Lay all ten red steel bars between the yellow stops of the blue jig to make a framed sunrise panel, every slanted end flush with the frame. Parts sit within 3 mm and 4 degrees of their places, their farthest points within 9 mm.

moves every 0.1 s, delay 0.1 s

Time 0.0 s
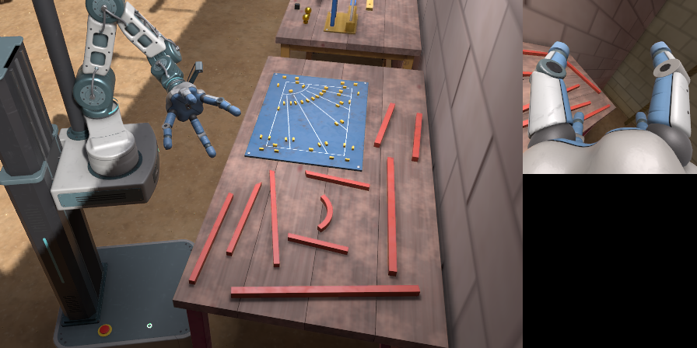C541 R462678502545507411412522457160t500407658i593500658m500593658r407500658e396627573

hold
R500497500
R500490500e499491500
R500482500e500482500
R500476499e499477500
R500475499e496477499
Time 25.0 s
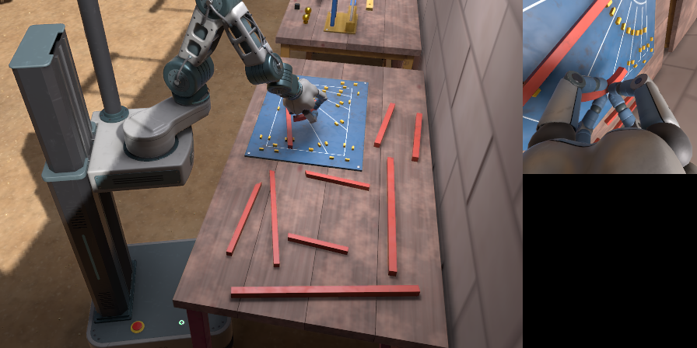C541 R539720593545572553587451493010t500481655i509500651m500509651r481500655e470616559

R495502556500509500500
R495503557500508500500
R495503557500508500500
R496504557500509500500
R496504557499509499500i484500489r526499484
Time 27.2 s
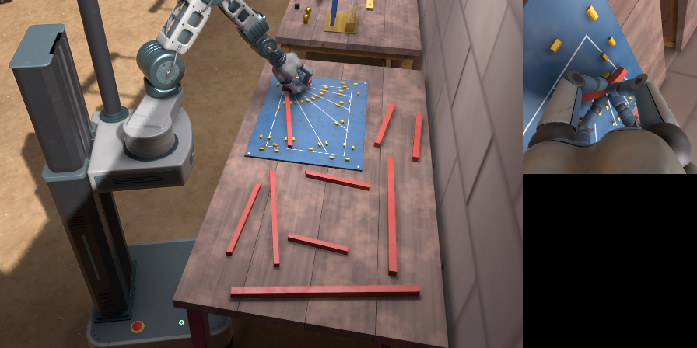C541 R535732645555575537583453471010t500481655i509500651m500509651r481500655e462626598

R500506498r527498484
R500504499r527498484
R500502500r527498484
Rr527498483
Rr527498483
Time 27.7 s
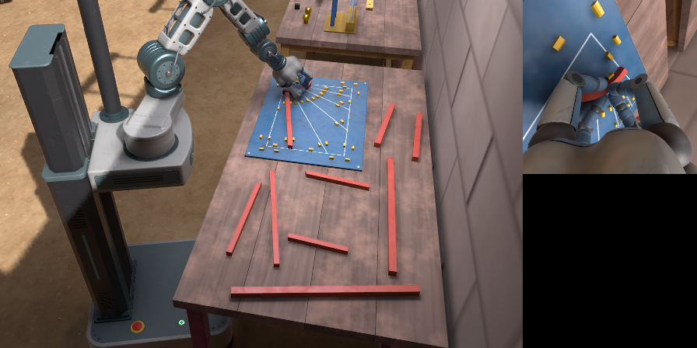C541 R535734645555575537583453471010t500481655i509500651m500509651r481500655e463627598

R500500500r527498483
Rr527498483
Rr527498483
Rt500508496i492500495m500492495r514499493
R500499500t500501500i499500500m500499500r499500500
R500498500t500498500i502500500m500502500r498500500
Rt500496500i504500500m500504500r496500500
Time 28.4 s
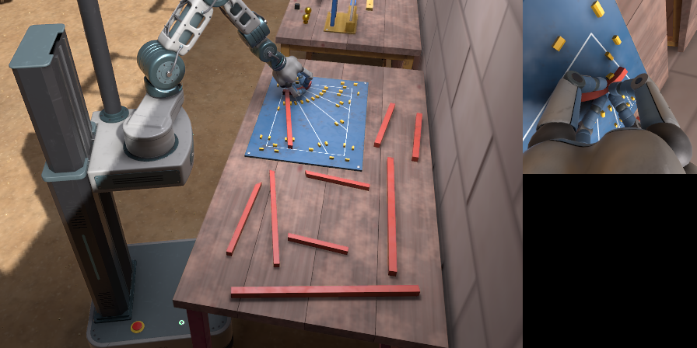C541 R535734645555575537583453471013t500479656i511500652m500511652r478500656e463627598

R500496500t500493500i510500502m500510502r494500500
R500494499t500492501i513500504m500513504r492500501
R500491499t500494501i513500504m500513504r494500501
R500487499i510500503m500510503r497500501
R499483496500502500500t500500501i507500502m500507502
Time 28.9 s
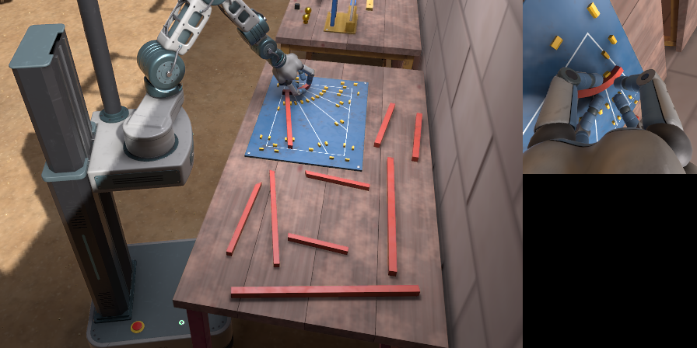C541 R535731645555575537583453471035t500470657i524500655m500524655r470500657e462625598

R497481489500505500500
R496483478500509500500t500498500i504500501m500505501r498500500
R494488468500512500500t500498500i503500501
R493492460500515500500
R492494455500518499500
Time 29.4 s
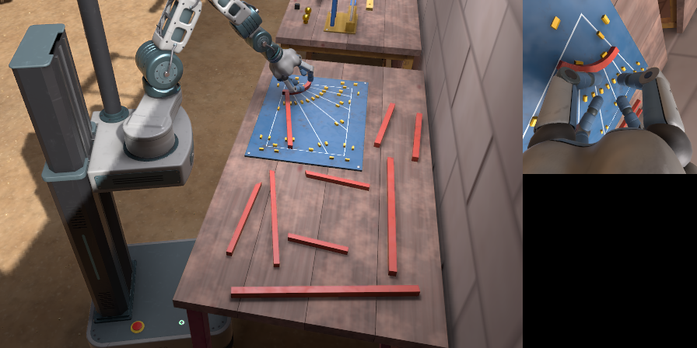C541 R533723634560575529579453459044t500469657i530500657m500531657r469500657e454620593

R491495453500519499500i501500500
R490496452500520500500
R491496451500520500500
R492497451499520500500
R492497452499520500500
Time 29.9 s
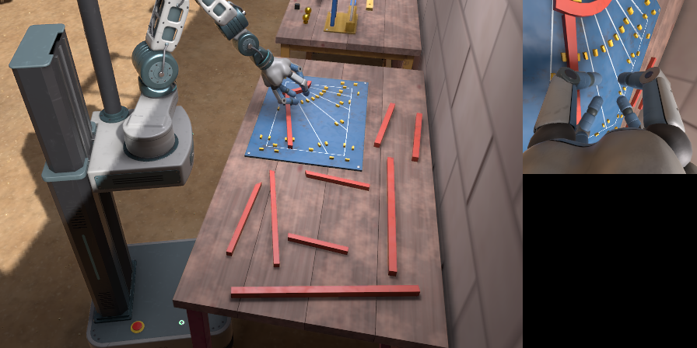C541 R528721608567574508560453435045t500468658i532500657m500532657r468500657e445616588

R492497452499520499500e488499496
R491498451499520499500
R491498451499519500500
R492499451500519500500e495502494
R493499451500520500500
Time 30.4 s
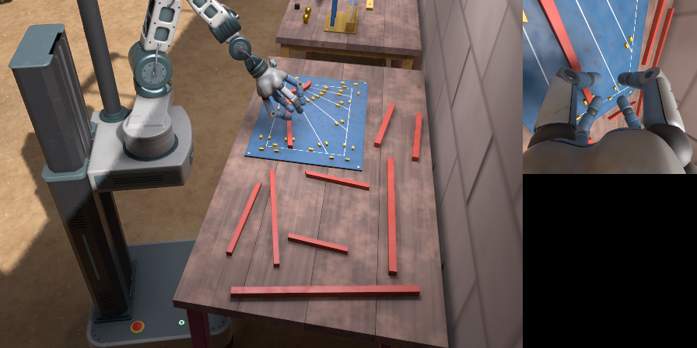C541 R524720582566574484534452419045t500468658i532500657m500532657r468500657e440614585

R491499452499520500500
R493500452499520500500
R492501452499520500500
R491501451499519499500
R492501451499519499500
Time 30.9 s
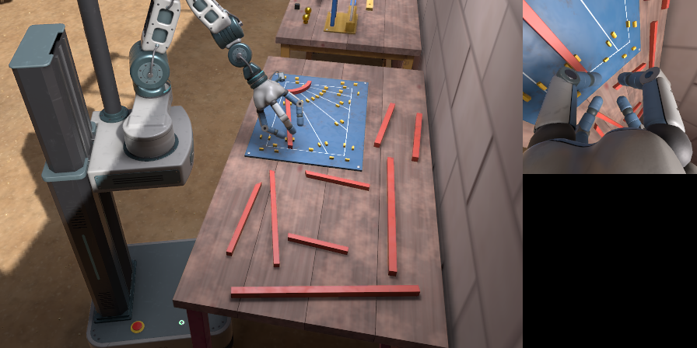C541 R519719554555573460500452412045t500468658i532500657m500532657r468500657e442615581

R493502451500519500500
R493502452500520500500
R492502452499520500500
R492503451499519500500
R493504451499519500500
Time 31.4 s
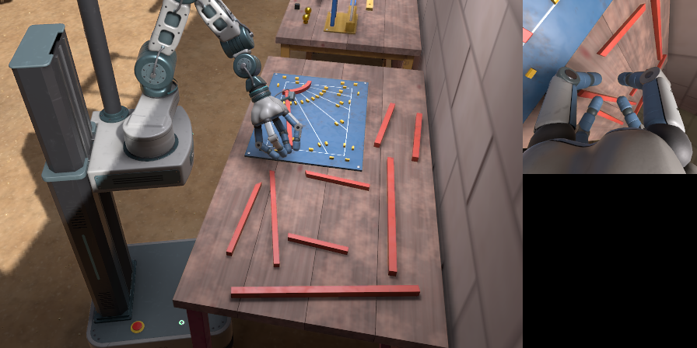C541 R515721531540573444472452417045t500468658i532500657m500532657r468500657e449616577

R493503451499520500500
R493504451500520500500e522508483
R493504451500519499500
R492505451499519500500
R493506454499518500500
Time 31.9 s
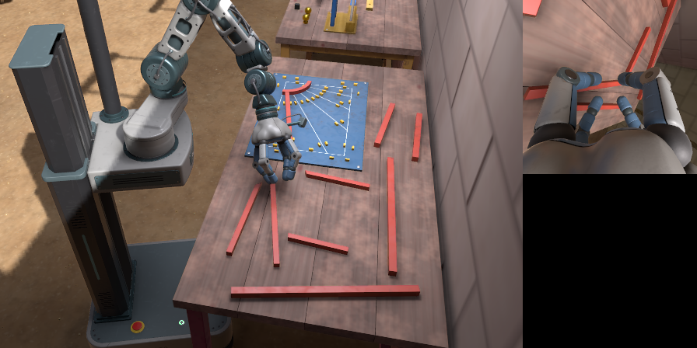C541 R510723502516572433443451434045t500468658i532500657m500532657r468500657e464620566

R494507459499516500500
R495507467500512500500
R497508477500509500500
R498506487500505500500
R499503495
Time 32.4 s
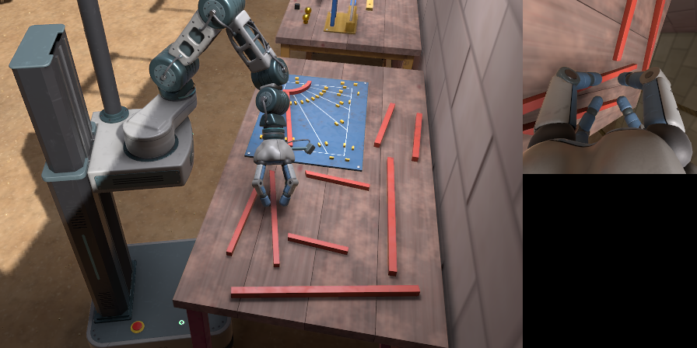C541 R508727487502572431431451447045t500468658i532500657m500532657r468500657e474624557

hold
hold
R500506500
R500513500499500500500
R500516500
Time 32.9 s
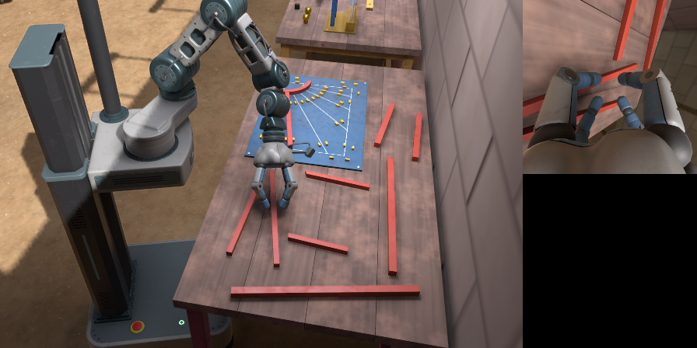C541 R507729486502572431431451447045t500468658i532500657m500532657r468500657e475625557

R501515500
R500512500t500505498i493500498m500493498r506500498
R500509500t500505500i495500500m500496500r504500500
R500506500t500511500i489500500m500489500r511500500
R500504500t500510501i491500501m500491501r509500501
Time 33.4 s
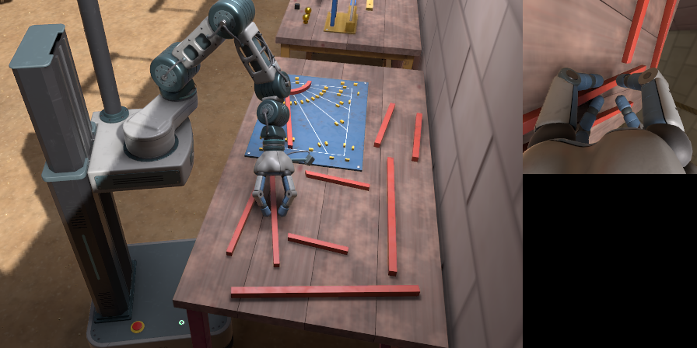C541 R508735486502572430431450448036t500473657i527500657m500528657r472500656e480629555

R500502500t500501500i499500500m500498500r502500500
R500501500t500506496i489500495m500490495r510500495
Rt500513493i480500489m500481489r520500489
Rt500518490i474500484m500475485r526500485
Rt500516492i481500488m500481489
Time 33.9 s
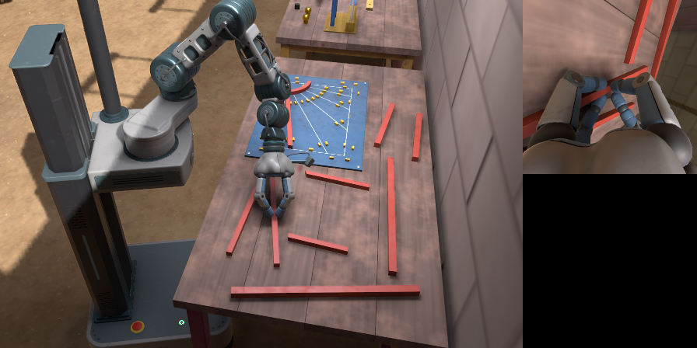C541 R508736486502572430431451448011t500481656i509500651m500510651r480500656e480630555

Rt500516492i486500491r525500486
Rt500516492i486500491m500485491r526500485
R500497500i485500491
R499494500t500517491i484500490m500484490r527500484
R499488500
R500481500
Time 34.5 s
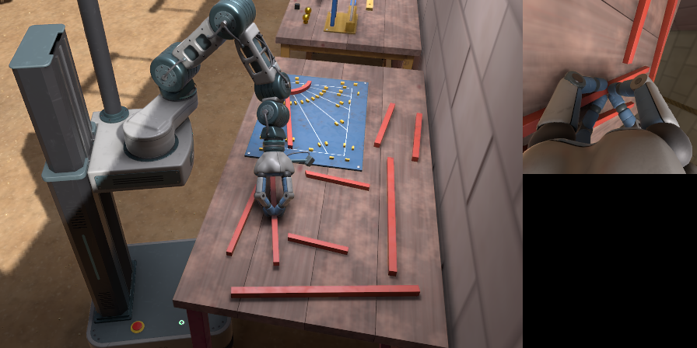C541 R508735486502572430431451448010t500481655i508500651m500510651r480500655e480629555

R500478502500499500500
R501479506500496500500
R502483510500492500500
R503488514500488500500
R504492518500484500500
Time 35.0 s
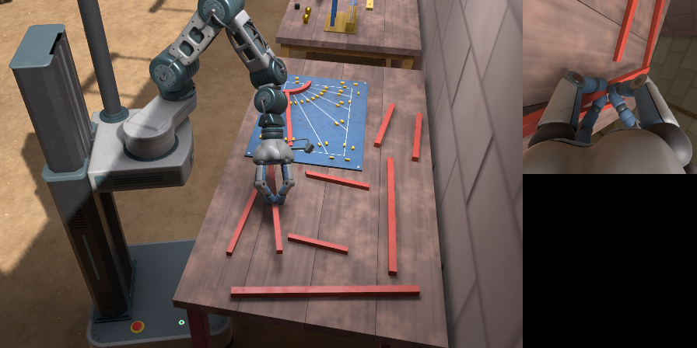C541 R508725489508572431435451442010t500481655i508500651m500510651r480500655e470622560

R504495520500482500500
R505496521500481500500
R505496521500481500500
R505496521501481500500
R505497522501482500500e477496505
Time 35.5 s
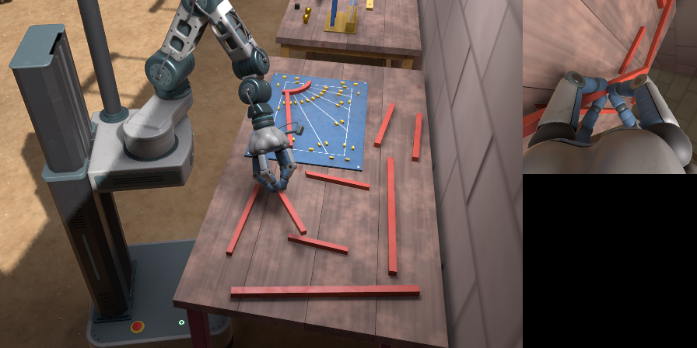C541 R511723499527571435455450426010t500481655i508500651m500510651r480500655e461618563

R505497521500482500500e474497505
R505497521500481500500e476497503
R504497520500481500500e478496501
R505497520501481500500e478497499
R505497521501481500500e480498498
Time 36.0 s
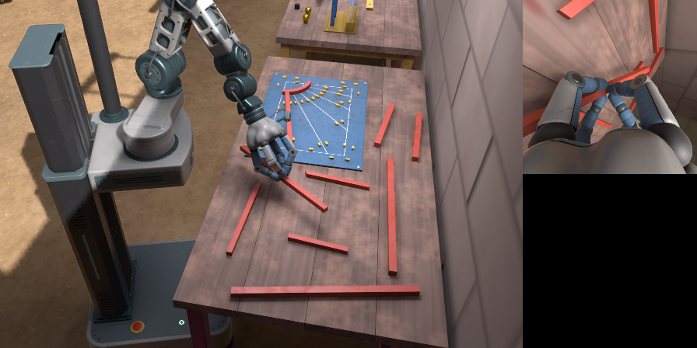C541 R514721511549572450485450414010t500481655i508500651m500510651r480500655e447615565

R505497521500481500500e483499497
R505498520500481500500
R505498520500481500500
R505498520500481500500
R506499521500481500500
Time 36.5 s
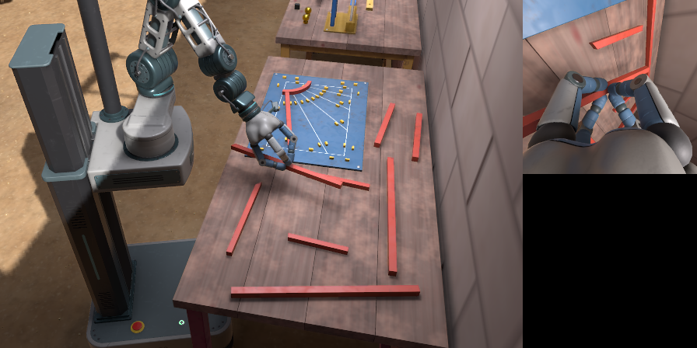C541 R517720523563572469515450414010t500481655i508500651m500510651r480500655e440615563

R506499521500481500500
R505498520500481500500r528500483
R505498520501481500500
R505499520501481500500
R506499519500482500500e506502493
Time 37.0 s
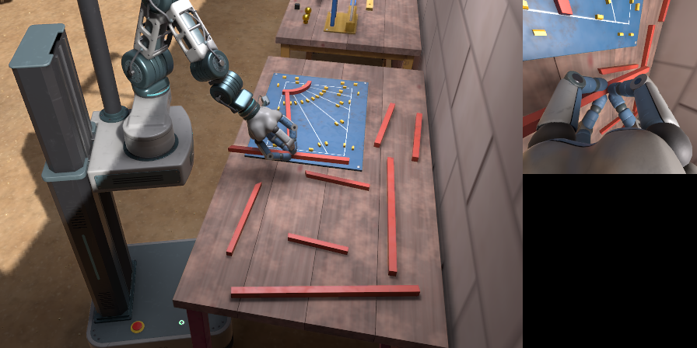C541 R521720534569572492543451424010t500481655i508500651m500510651r480500655e438616559

R505499517500484500500e509501494
R505500513500487500500e509501495
R503500509500491500500e507501496
R501499505500495500500
hold
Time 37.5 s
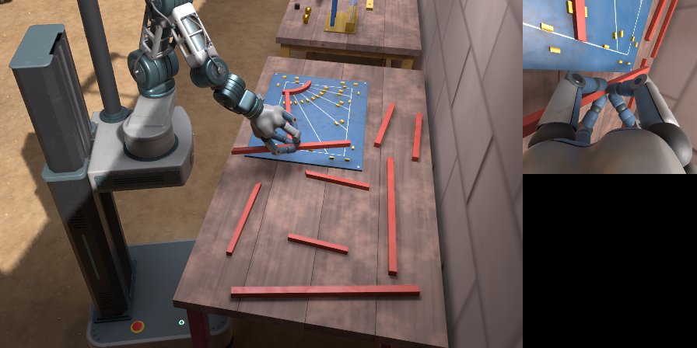C541 R523719542569572508559450436010t500481655i508500651m500510651r480500655e441616557

hold
hold
R501500503500497501500
R502500507500493501500
R504500512501489500500e511501494
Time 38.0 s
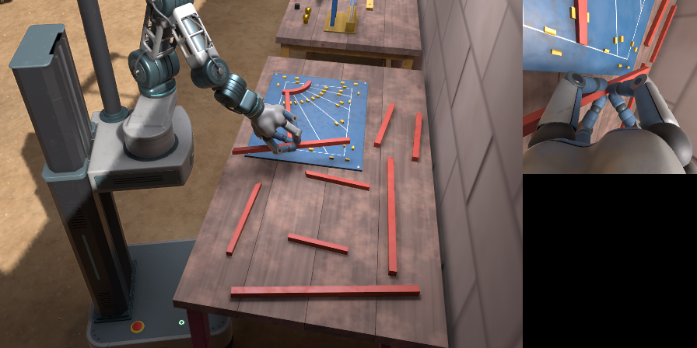C541 R523720544568572512563451440010t500481655i508500651m500510651r480500655e442617556

R505499515500486500500e514501494
R506500518500483500500e515502493
R505500520500482500500e516503492
R506500520500481500500e517503492
R507500520500481500500e519503492
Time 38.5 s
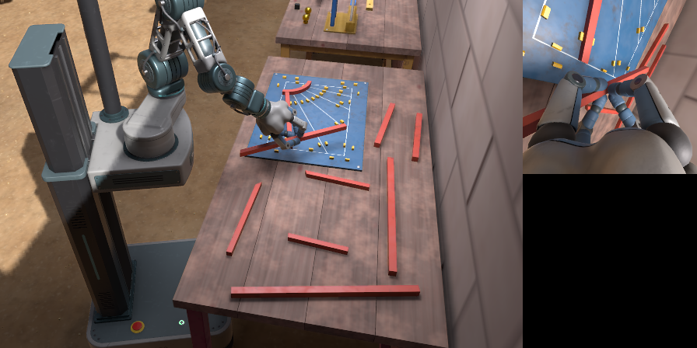C541 R525720552563572529576451458010t500481655i508500651m500510651r480500655e448617553

R507500520501481500500e520504491
R507500520501481500500
R507501520500481500500
R506501521500481500500
R507501521500481500500
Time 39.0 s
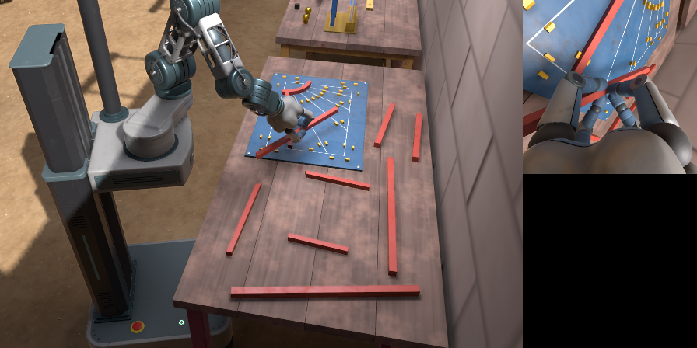C541 R529720565547572551587451489010t500481655i508500651m500510651r480500655e460621549

R507501520500481499500
R507501520500482500500
R507501521500482500500
R507502521500481500500
R507502521501481500500
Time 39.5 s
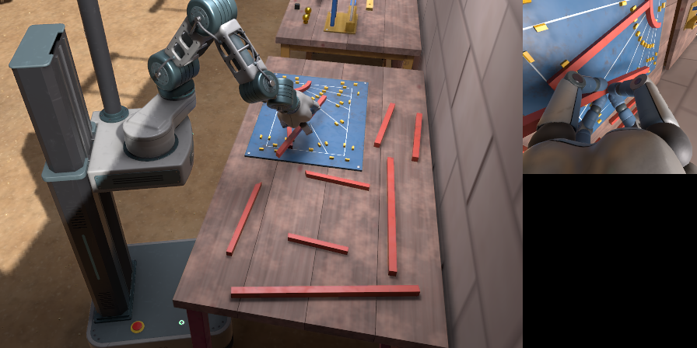C541 R532721576527572564585451519010t500481655i508500651m500510651r480500655e471626548

R507502520501482500500
R507502521500481499500
R507502521500481499500t500516492r528500482
R508502521500482500500
R508502521500482500500
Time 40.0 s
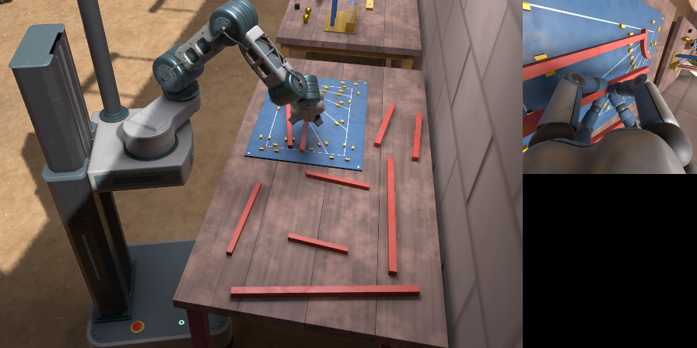C541 R535723587504572569574451546010t500481655i508500651m500510651r480500655e484632549

R507503521500482500500
R506504519500483500500
R505505516500486500500
R504506512501490500500
R503506508501493499500
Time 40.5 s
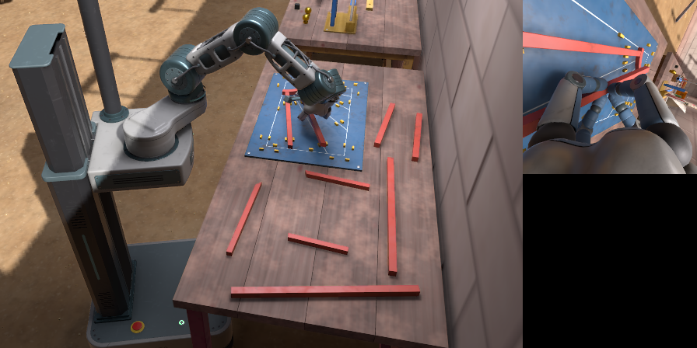C541 R538725597485572568558451565010t500481655i508500651m500510651r480500655e497639551

hold
R500501501
hold
hold
hold
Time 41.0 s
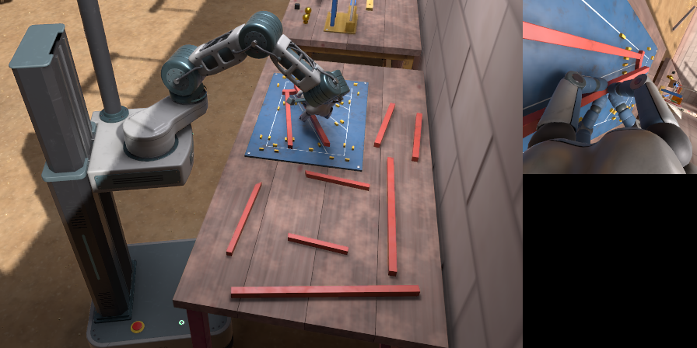C541 R538726598484572568556450566010t500481655i508500651m500510651r480500655e498641551

R500505500499498500500
R500512501499497500500
R500515501
R500513501500499500500
R499510501e500510502
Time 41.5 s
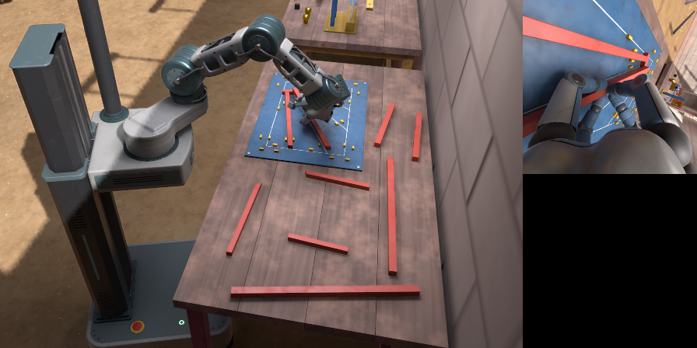C541 R538732598481572567554451568010t500481655i508500651m500510651r480500655e500644552

R500508501e499509502
R499505501e500504501
R500503501
hold
hold
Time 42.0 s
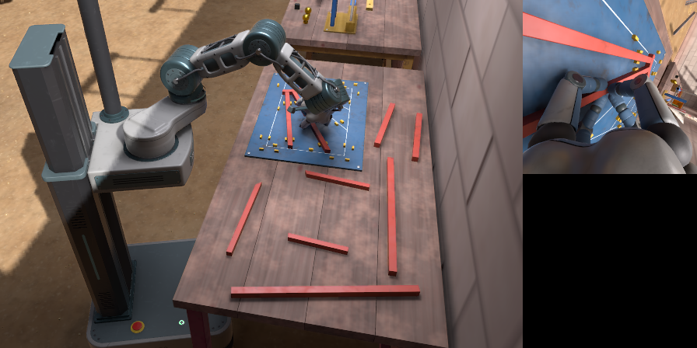C541 R538735599481572567554451568010t500481655i508500651m500510651r480500655e500646552

Rt500512494i488500492m500488492r522499487
R500499500t500504499i496500498m500496498r508500497
R500498500t500499500i501500500m500501500r499500500
R500497500t500497500i503500500m500503500r497500500
R500496500t500496499i504500500m500504500r496500499
R500493500t500494500i511500503m500510503r494500500
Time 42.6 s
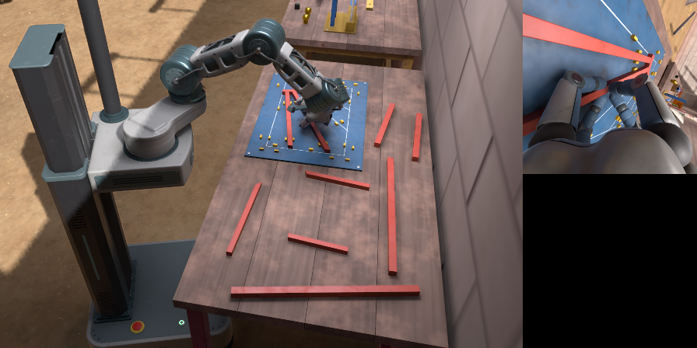C541 R538734599481572566554451569016t500477656i511500652m500513652r477500656e500646552

R500488500t500493501i513500504m500512504r493500501
R501484500t500495502i513500505m500512505r496500502
R507481499500502501500t500498501i509500503m500508503
R516480499500505501500t500495501i511500502m500511502r495500501
R528482498500508500500t500495500i509500501r495500500
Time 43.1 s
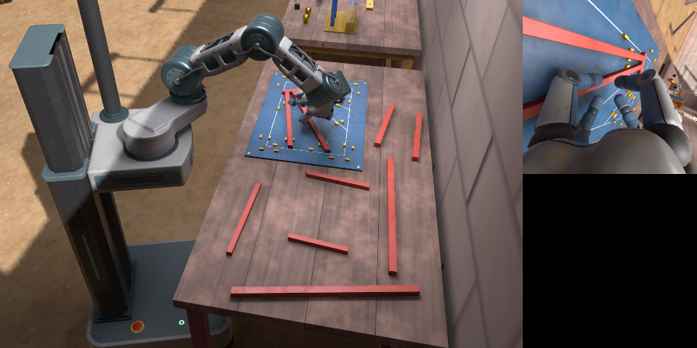C541 R540726599482573567556452568037t500471657i526500657m500526656r471500657e500642552

R536486498500511500500r495500500
R542490497500513500500
R547492497501514500500
R549495497501515499500i501500500
R550497497501515499500
